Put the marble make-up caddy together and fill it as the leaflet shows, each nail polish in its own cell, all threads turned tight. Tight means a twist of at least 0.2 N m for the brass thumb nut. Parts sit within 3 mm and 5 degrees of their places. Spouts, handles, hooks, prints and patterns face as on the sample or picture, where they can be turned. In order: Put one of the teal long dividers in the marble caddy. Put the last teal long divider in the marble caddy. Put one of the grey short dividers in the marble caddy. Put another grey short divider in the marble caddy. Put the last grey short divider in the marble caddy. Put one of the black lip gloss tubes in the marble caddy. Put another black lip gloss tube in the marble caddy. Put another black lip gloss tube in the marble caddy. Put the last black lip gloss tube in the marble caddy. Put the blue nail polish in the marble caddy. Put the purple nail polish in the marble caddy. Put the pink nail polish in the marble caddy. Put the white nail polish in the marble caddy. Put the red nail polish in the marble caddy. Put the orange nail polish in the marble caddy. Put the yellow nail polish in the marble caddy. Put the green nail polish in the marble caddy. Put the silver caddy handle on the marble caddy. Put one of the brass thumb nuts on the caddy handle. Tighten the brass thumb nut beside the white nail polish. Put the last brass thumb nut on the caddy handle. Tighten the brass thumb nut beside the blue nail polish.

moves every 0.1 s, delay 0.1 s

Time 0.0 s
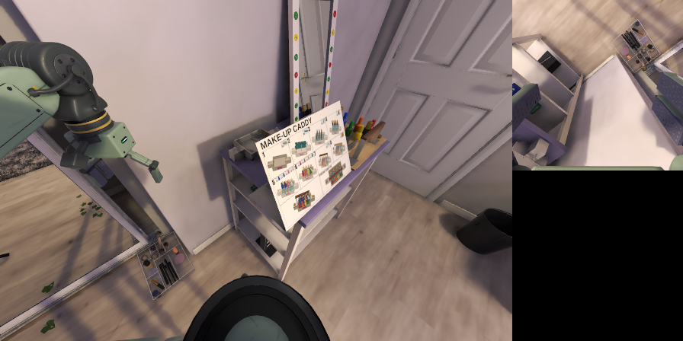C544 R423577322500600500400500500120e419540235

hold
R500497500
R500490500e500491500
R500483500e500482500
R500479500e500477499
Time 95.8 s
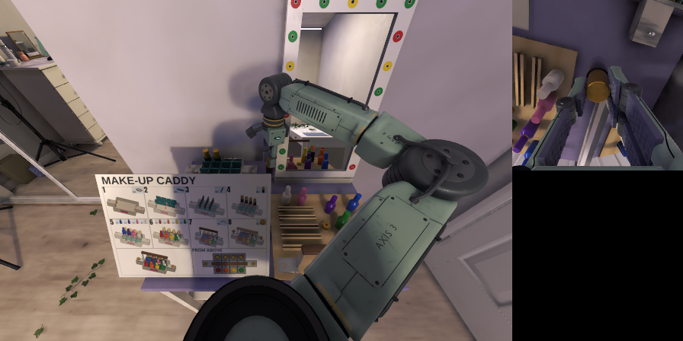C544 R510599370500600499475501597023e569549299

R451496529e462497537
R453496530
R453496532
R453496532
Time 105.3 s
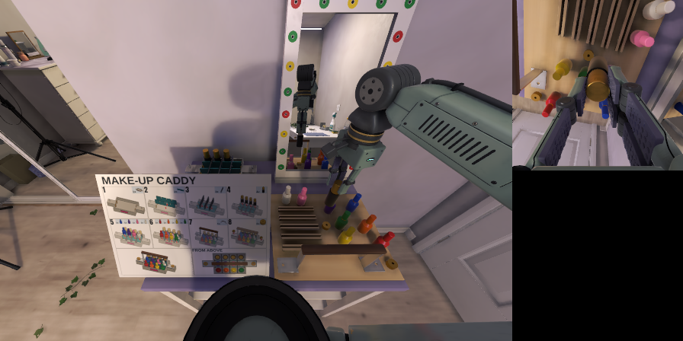C544 R554586330501600499475501597023e583541244

R456506540e492493552
R456505540e491500555
R456506539e490509557
R456506539
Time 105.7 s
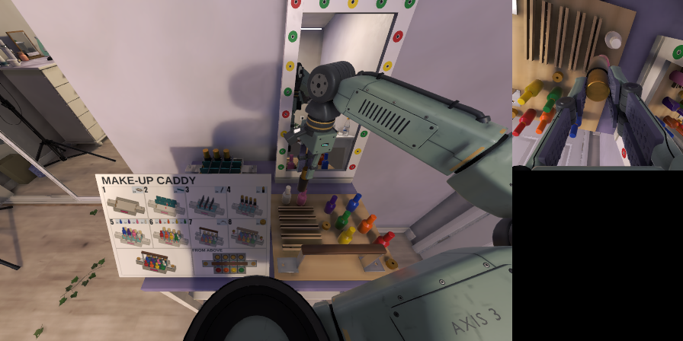C544 R536588346501600499475501597023e581540266

R457506539
R457505539
R457506539
R456506540e469499546
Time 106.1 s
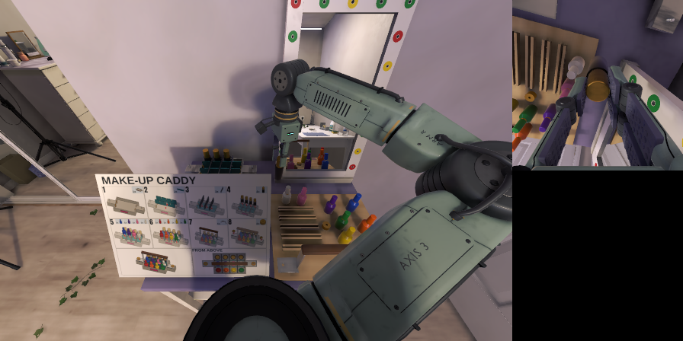C544 R518591361501600499475501597023e573542288

R456506539501500501500e467500543
R456505540e463502543
R456506540e461504540
R457506539
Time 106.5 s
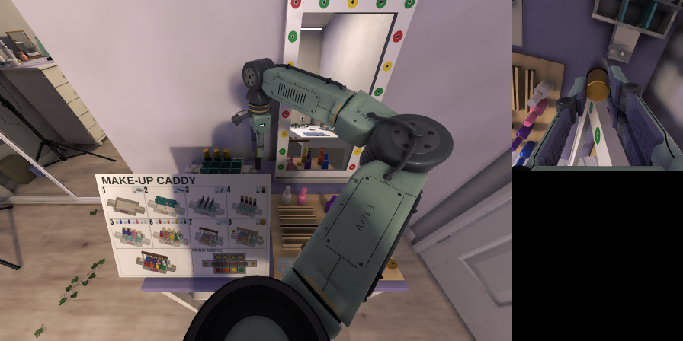C544 R500593377500600499475501597023e559543307

R458506538
R461505536
R469504529
R479502521
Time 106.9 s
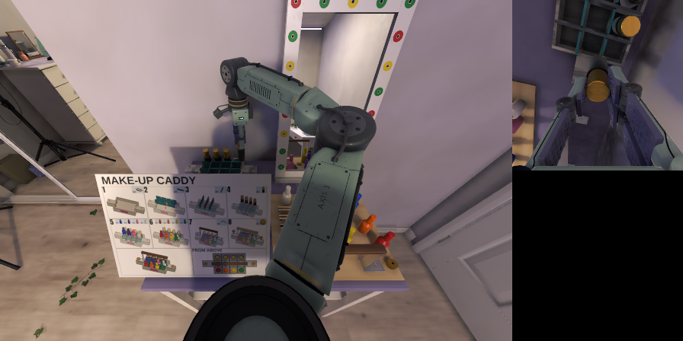C544 R483595392500600499475501597023e542546322

R490502511
R497501505
hold
hold
